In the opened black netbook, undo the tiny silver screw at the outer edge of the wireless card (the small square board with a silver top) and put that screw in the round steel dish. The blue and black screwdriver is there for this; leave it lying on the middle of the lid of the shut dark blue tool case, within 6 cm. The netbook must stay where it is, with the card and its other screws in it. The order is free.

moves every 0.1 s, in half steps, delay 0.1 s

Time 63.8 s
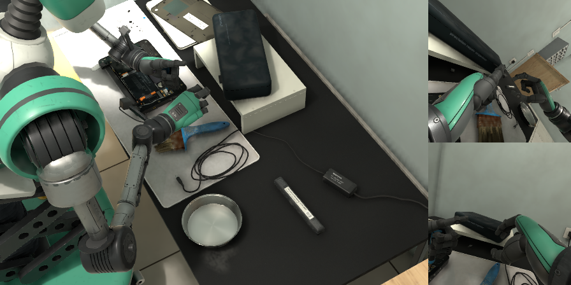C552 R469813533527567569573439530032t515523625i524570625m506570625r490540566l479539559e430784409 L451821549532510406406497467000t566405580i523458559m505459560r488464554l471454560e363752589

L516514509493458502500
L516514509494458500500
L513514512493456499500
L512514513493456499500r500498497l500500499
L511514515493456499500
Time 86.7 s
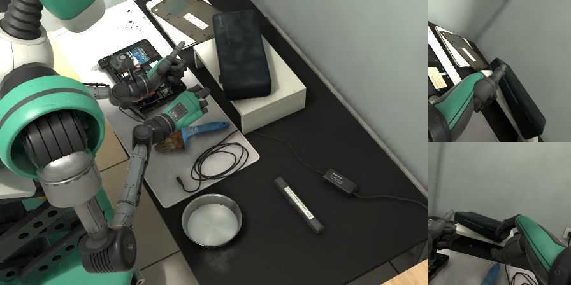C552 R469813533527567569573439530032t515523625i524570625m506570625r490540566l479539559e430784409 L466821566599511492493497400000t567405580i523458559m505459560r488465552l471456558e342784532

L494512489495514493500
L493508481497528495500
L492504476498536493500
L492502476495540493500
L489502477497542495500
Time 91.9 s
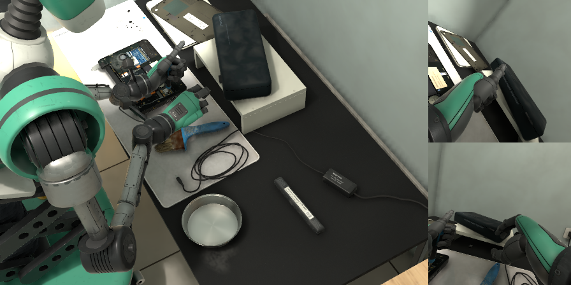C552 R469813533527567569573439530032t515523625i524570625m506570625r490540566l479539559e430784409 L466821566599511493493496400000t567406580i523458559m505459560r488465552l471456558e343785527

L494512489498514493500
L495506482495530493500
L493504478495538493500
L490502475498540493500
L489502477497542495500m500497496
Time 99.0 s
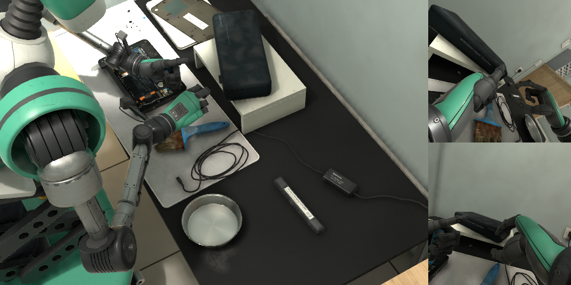C552 R469813533527567569573439530032t515523625i524570625m506570625r490540566l479539559e430784409 L452820548534508406406497465000t567405580i523458559m505459560r488465552l471456557e356758584

L477504493499542501500
L476504494499542501500
L476504500497540500500
L483504501497528500500
L492504500
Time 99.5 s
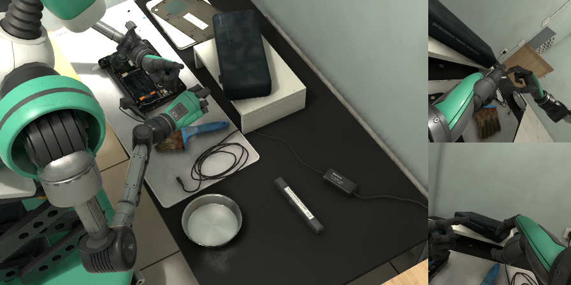C552 R469813533527567569573439530032t515523625i524570625m506570625r490540566l479539559e430784409 L446820547502507400400496498000t567405580i523458559m505459560r488465552l471456557e365757586

hold
hold
hold
L499508501
L499512499500498500500
L507512501499484501500
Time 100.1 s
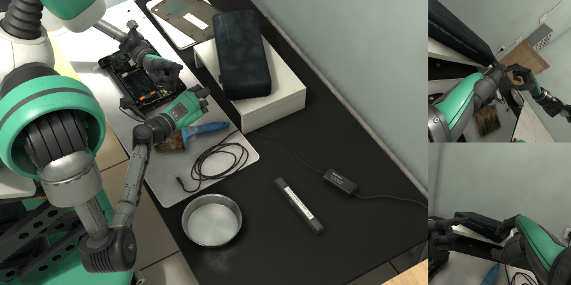C552 R469813533527567569573439530032t515523625i524570625m506570625r490540566l479539559e430784409 L445821547501508400400497499000t567406580i523458559m505459560r488465552l471456557e366758585

L517512505497468503500
L519512506496460502500
L520514507496458502500
L519514509496458502500
L516512512494458500500
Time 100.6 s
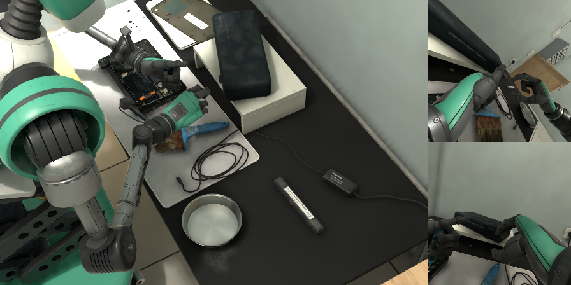C552 R469813533527567569573439530032t515523625i524570625m506570625r490540566l479539559e430784409 L452821548533510406406496467000t567406580i523458559m505459560r488465552l471456557e356758584

L516514512494458500500
L518514513494458500500
L515514516493458499500
L514514518494456497500
L511514518494456497500r500497497
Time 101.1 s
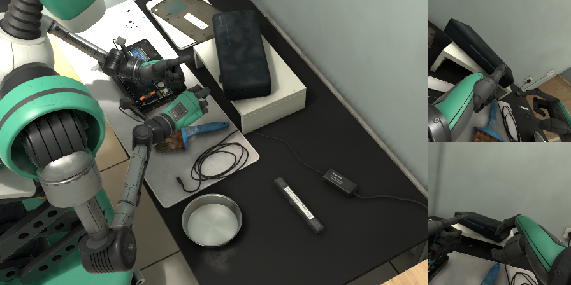C552 R469813533527567569573439530032t515523625i524570625m506570625r490540566l479539559e430784409 L459821552564510424424497435000t567406580i523458559m505460560r488465551l471456557e347764577

L511514518494456497500
L510516519494456497500
L508516521494456497500
L505516521494456497500
L505516521494456497500
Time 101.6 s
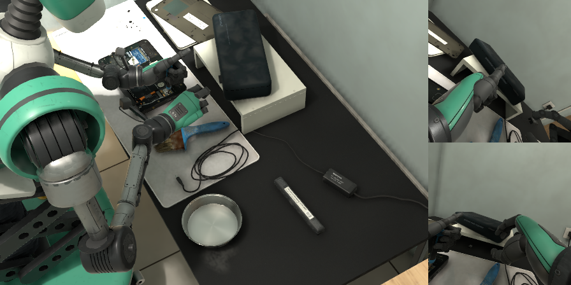C552 R469813533527567569573439530032t515523625i524570625m506570625r490540566l479539559e430784409 L464821558587510453453497412000t567406580i523458559m505460560r488465551l471456557e339776557

L503516521496456496500
L500516521496456496500
L498518520496458496500
L498518520496460496500
L495516514494472495500
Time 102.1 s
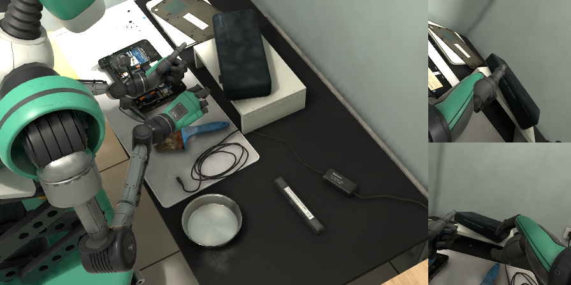C552 R469813533527567569573439530032t515523625i524570625m506570625r490540566l479539559e430784409 L466821565599511487487497401000t567406580i523458559m505460560r488465551l471456557e342785528

L493516505495486493500
hold
L494516497497498495500
hold
L494516497497500495500
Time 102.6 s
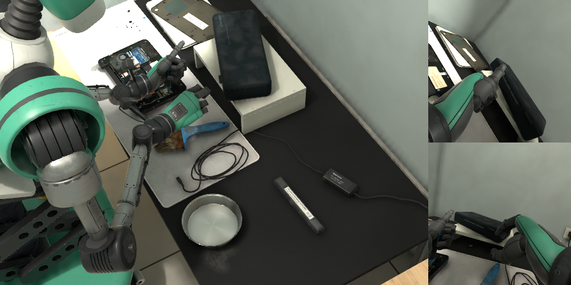C552 R469813533527567569573439530032t515523625i524570625m506570625r490540566l479539559e430784409 L466821566599511492493496400000t567406580i523458559m505460560r488465551l471456557e343785524

L495512490497514495500
L493508481497530495500
L492506476497538495500
L492504476497540495500
L489502477497542495500
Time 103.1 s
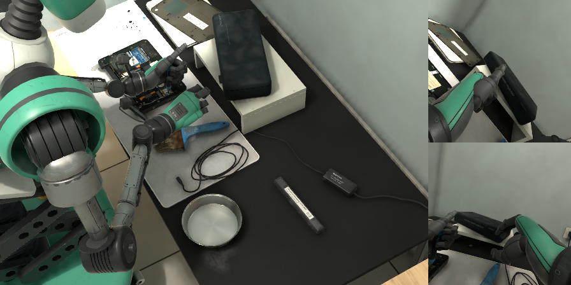C552 R469813533527567569573439530032t515523625i524570625m506570625r490540566l479539559e430784409 L465821561594510468469496405000t567406580i523458559m505459560r488465551l471456557e338781543

L489504477497542497500
L487504478497542497500
L485502478497542497500
L482502481497542497500
L482504481499542499500
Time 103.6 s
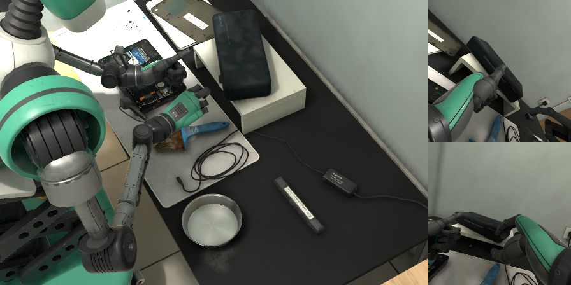C552 R469813533527567569573439530032t515523625i524570625m506570625r490540566l479539559e430784409 L461820554576508436436496423000t567406580i523458559m505459560r488465551l471456557e342769570

L481504483499542499500
L481504485497542500500
L479504487497542500500
L478504488497542500500
L477504490497542500500
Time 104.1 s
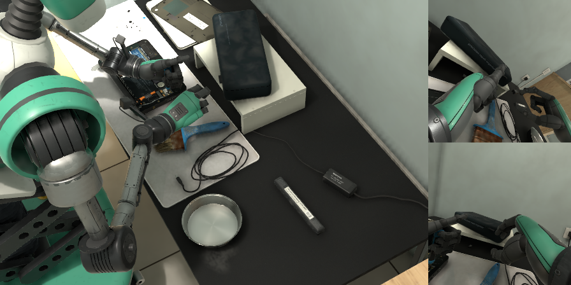C552 R469813533527567569573439530032t515523625i524570625m506570625r490540566l479539559e430784409 L455820550548508413413496452000t567406580i523458559m505459560r488465551l471456557e352760582

L474504490499542499500
L475506491500542500500
L477504493499542501500
L477504496499542501500
L476504500497540500500
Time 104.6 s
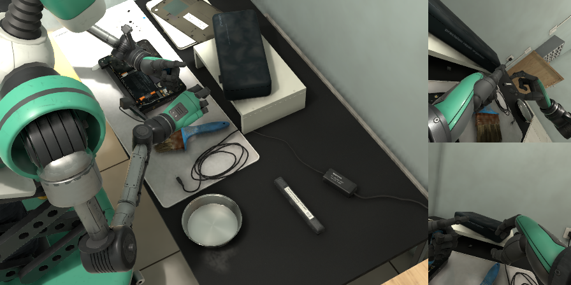C552 R469813533527567569573439530032t515523625i524570625m506570625r490540566l479539559e430784409 L448820547513508401401496487000t567406580i523458559m505459560r488465551l471456557e362757586

L483504501497526500500
L492504500499512501500
hold
hold
hold
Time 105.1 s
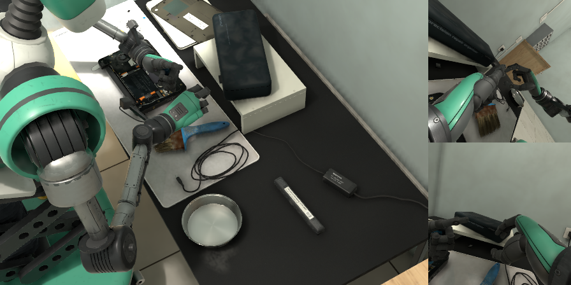C552 R469813533527567569573439530032t515523625i524570625m506570625r490540566l479539559e430784409 L445820547500507400400496499000t567406580i523458559m505459560r488465551l471456557e365758586

L500508500
L500512500500498500500
L507512501499484501500
L513512504497468500500
L519512506496460502500
L520514507496458502500
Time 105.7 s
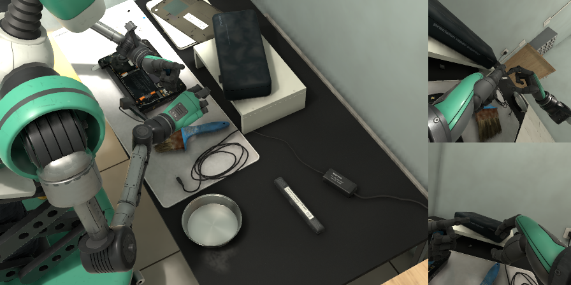C552 R469813533527567569573439530032t515523625i524570625m506570625r490540566l479539559e430784409 L448821547515509401401497485000t567406580i523458559m505459560r488465551l471456557e360758585

L519514509496458502500
L516512512494458500500
L518514513494458500500
L518514513494456500500
L515512516493456499500
